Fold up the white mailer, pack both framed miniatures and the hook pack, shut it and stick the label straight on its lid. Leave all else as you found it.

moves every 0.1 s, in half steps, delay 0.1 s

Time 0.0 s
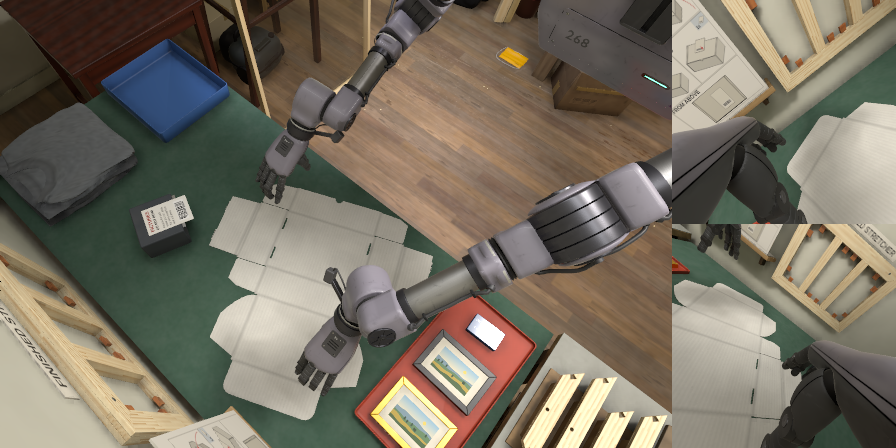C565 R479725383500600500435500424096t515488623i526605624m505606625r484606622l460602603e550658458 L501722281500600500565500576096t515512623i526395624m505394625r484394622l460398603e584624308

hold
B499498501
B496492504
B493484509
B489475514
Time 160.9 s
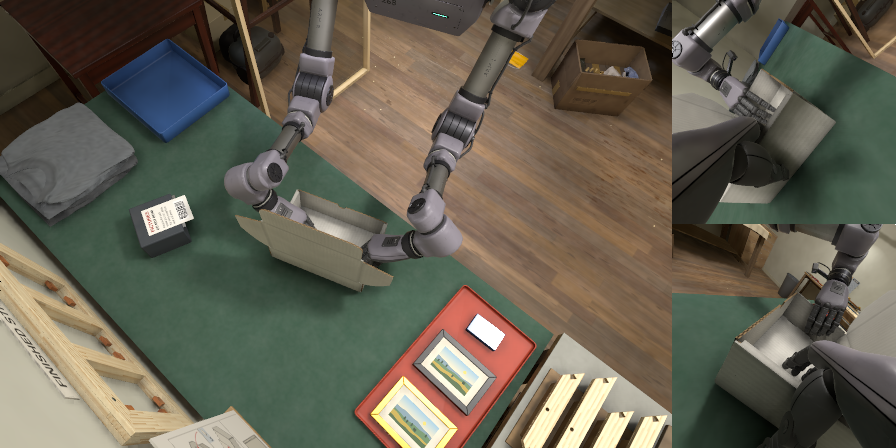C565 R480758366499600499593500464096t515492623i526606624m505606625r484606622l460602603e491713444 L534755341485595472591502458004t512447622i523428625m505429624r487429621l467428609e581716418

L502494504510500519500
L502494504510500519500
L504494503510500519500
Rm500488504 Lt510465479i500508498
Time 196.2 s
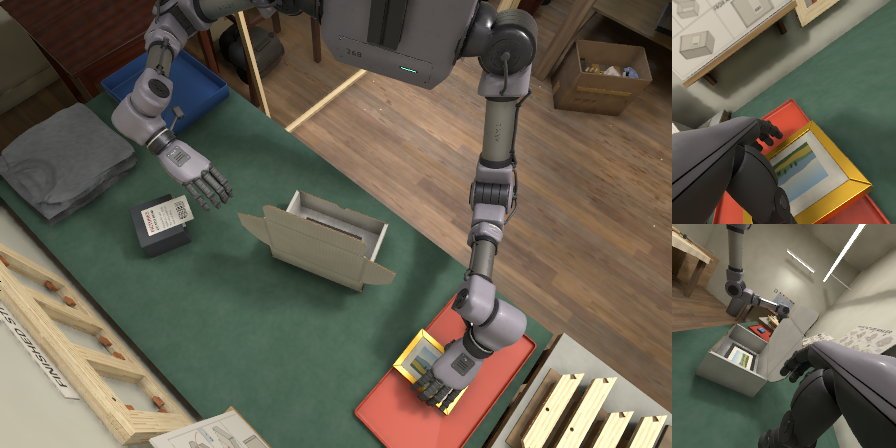C565 R436716371528594480576466445075t515502624i525592625m505592625r485592622l463589609e407682472 L566755279495600503565501576096t515524618i527384618m505383619r483382615l458388596e599718373

L500518500
hold
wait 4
L501500502
hold
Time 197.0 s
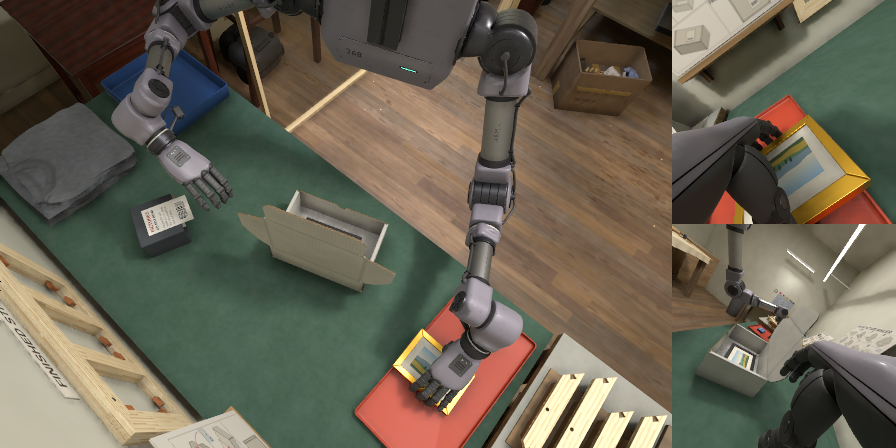C565 R436716371528594480576466445075t515502624i525592625m505592625r485592622l463589609e407682472 L566758279495600503565501576096t515524618i527383618m505383619r483382615l458388596e599718373

hold
hold
hold
Lt501495503
Lt501494503
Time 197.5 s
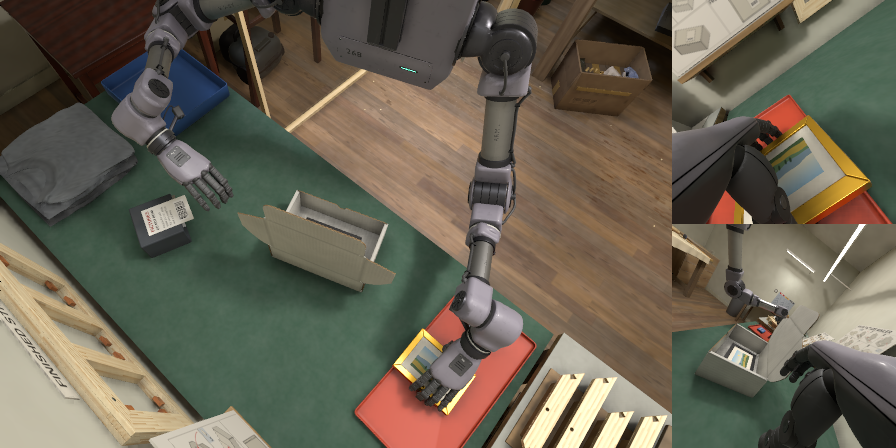C565 R436716371528594480576466445075t515502624i525592625m505592625r485592622l463589609e407682472 L566758279495600503565501576096t515523618i527383617m505383619r483382615l458388596e599718374

hold
Lt501492503
Lt501493503
Lt501493503
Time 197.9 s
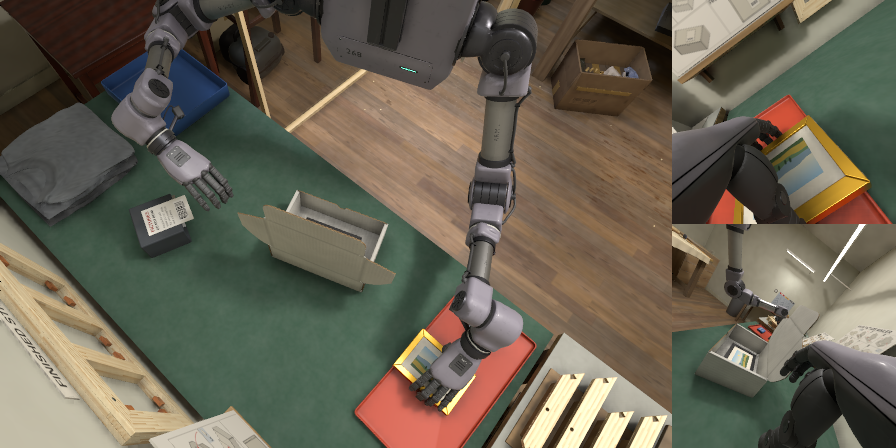C565 R436716371528594480576466445075t515502624i525592625m505592625r485592622l463589609e407682472 L566758279495600503565501576096t516515622i527383617m505383619r483382615l458388596e599718374

Lt501492502
Lt501492503
Li500502501
hold
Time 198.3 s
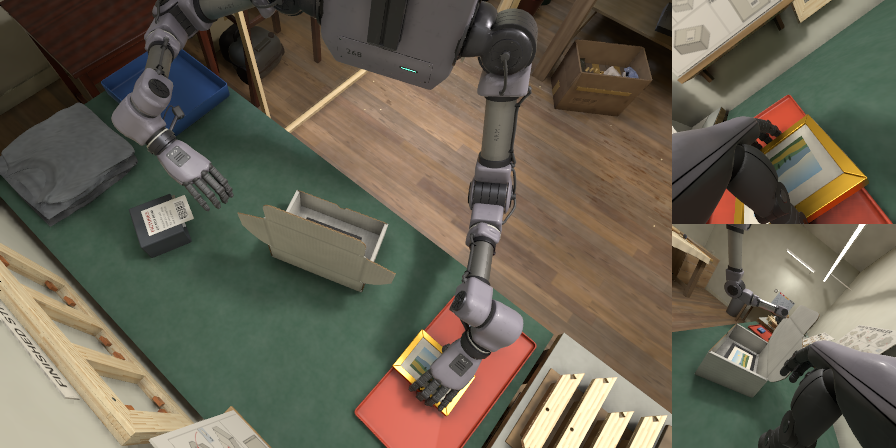C565 R436716371528594480576466445075t515502624i525592625m505592625r485592622l463589609e407682472 L566757279495600503565501576096t516513623i527382617m505382619r483382615l458388596e599718374

hold
Lt499496501m500502500l500502501
Lt499486503i500507503m500505501r500502501l501505503
Lt499475505i499512505m500507502r500503501
Lt500472504i499513505m500508502r500504502
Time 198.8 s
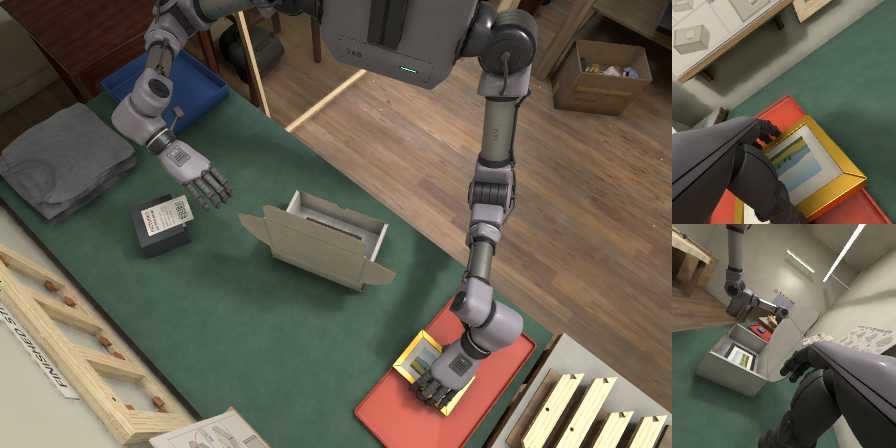C565 R436716371528594480576466445075t515502624i525592625m505592625r485592622l463589609e407682472 L566757279495600503565501576096t516511623i527383617m505383619r483382615l459394601e599718374

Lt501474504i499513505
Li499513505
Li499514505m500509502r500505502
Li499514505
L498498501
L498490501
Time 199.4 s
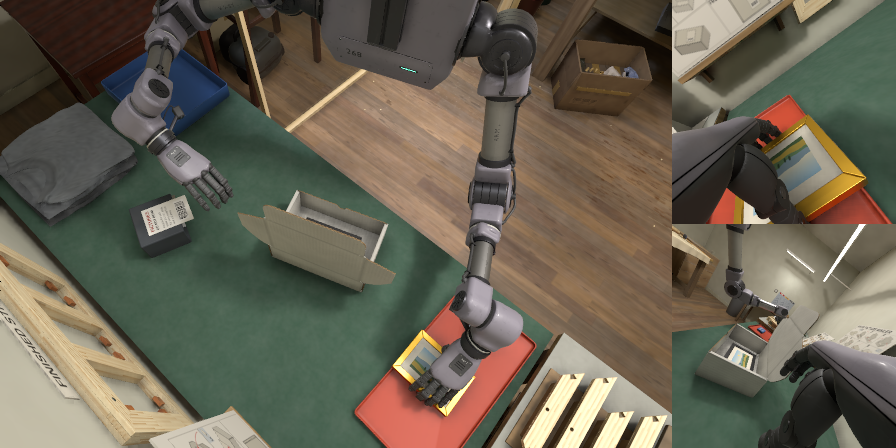C565 R436716371528594480576466445075t515502624i525592625m505592625r485592622l463589609e407682472 L566757279495600503565501576096t515509623i527383617m505383619r483382615l460396602e599718374

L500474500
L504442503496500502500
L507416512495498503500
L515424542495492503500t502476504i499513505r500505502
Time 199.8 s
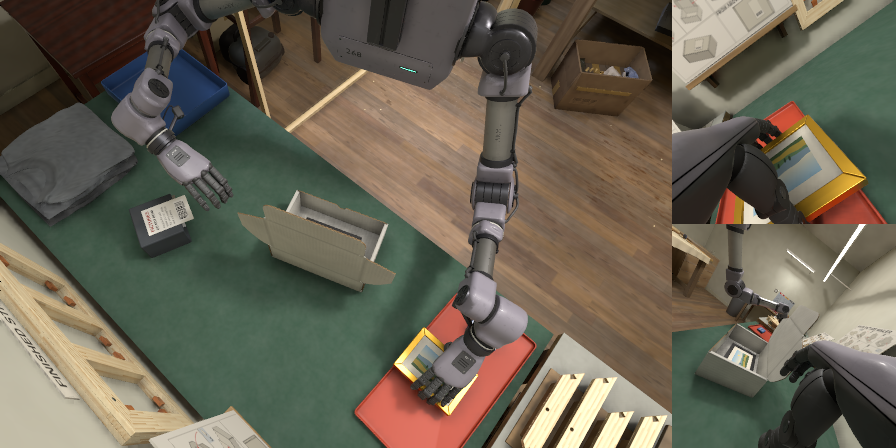C565 R436716371528594480576466445075t515502624i525592625m505592625r485592622l463589609e407682472 L566750280494600501565503576096t515509623i527383617m505383619r483382615l460396602e600718374

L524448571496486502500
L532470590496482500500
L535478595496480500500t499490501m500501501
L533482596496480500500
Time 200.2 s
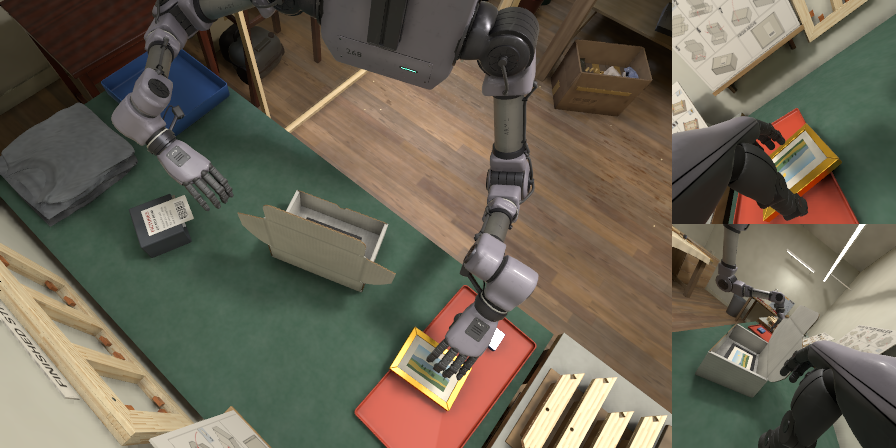C565 R436716371528594480576466445075t515502624i525592625m505592625r485592622l463589609e407682472 L572738296494600496555507583077t517485627i526396622m505391621r483387617l460396602e616719389

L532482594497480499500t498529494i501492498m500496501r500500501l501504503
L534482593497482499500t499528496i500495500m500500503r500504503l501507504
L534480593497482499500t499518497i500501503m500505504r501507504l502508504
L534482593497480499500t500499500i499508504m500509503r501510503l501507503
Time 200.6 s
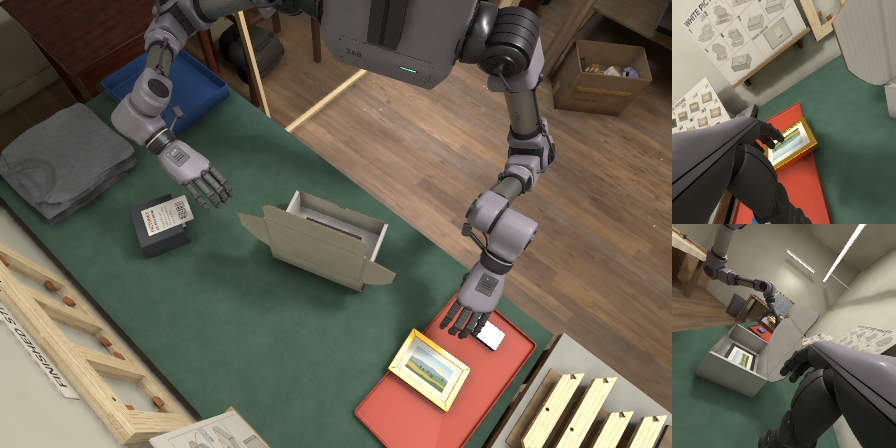C565 R435716371528594480576466445075t515502624i525592625m505592625r485592622l463589609e407682472 L578735313495600492545509589096t515508624i526390622m505389623r483389619l461401605e628716403

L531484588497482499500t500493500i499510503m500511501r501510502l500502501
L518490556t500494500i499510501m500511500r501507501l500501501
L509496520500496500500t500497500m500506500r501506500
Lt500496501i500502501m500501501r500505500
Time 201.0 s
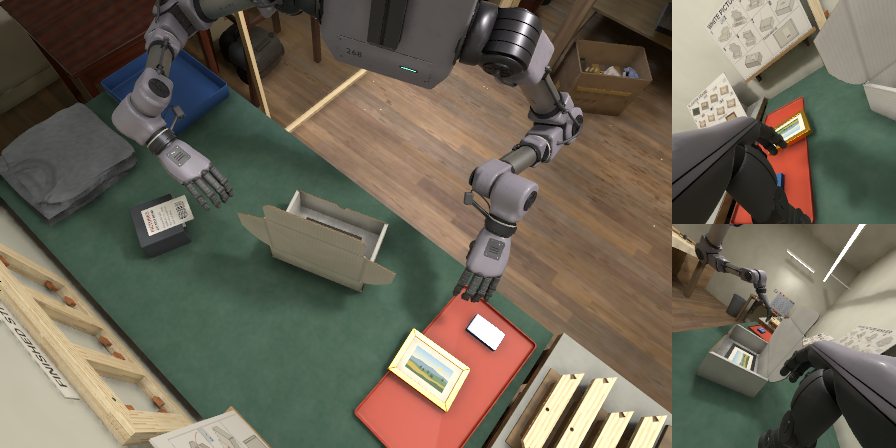C565 R436716371528594480576466445075t515502624i525592625m505592625r485592622l463589609e407682472 L583732328496599490535511593084t515502624i525404625m505403625r485401622l462406607e643706418

L498500496t500499500i500502500m500502500
L496502493502502499500t500502500i500499500m500499500r500499500l500499499
L485510458504506498500t500507500i500496500m500496500r500495500l499496498
L468520419504512500500t500509499m500492500r499493500l499493497
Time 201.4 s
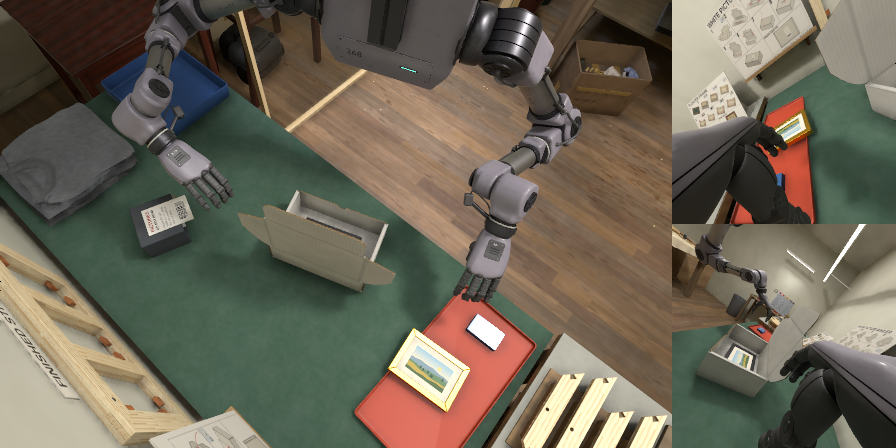C565 R436716371528594480576466445075t515502624i525592625m505592625r485592622l463589609e407682472 L583733325497600491536509593087t515504625i525402626m505402625r485402622l462405606e638710415

L454522397505516502500t500510498i501491498m500490499r499490499l498492496
L455522395507516501500t500510496i501490496m500490497r499489497l498492495
L455522395507516501500t500512494i501488494m500489495r499489495l499494496
L454522397505514502500t500511494i501489493m500489494r499490495l498490493
